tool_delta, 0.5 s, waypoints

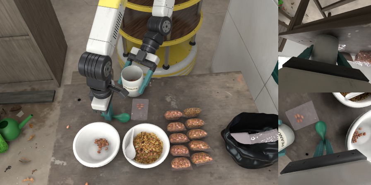R -146 732 434, -1 100 -2, -18 -2 -98, 12. L -65 702 545, -45 50 -74, 85 0 -52, 82. Camera 744, -4 81 59, 100 5 0

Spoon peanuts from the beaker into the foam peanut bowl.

R500503503499500500497 L501500500500500500495
